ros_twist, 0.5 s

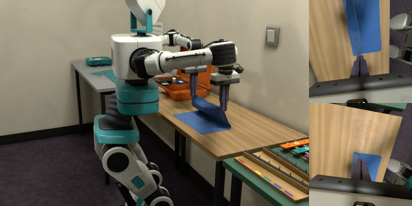R 421 -160 106, 1 0 -100, -98 -22 -1, 2. L 360 104 105, 0 0 -100, -97 -22 0, 2. Base. Camera -155 -1478 576, 18 94 -30, 98 -19 -1

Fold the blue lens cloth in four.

right_twist: {linear: {x: -0.134, y: -0.033, z: -0.099}, angular: {x: 0.00, y: -0.01, z: 0.03}}
right_gripper: {position: 0.000}
left_twist: {linear: {x: -0.142, y: -0.036, z: -0.098}, angular: {x: 0.00, y: 0.00, z: 0.04}}
left_gripper: {position: 0.000}
cmd_vel: {linear: {x: 0.000, y: 0.000}, angular: {z: 0.000}}
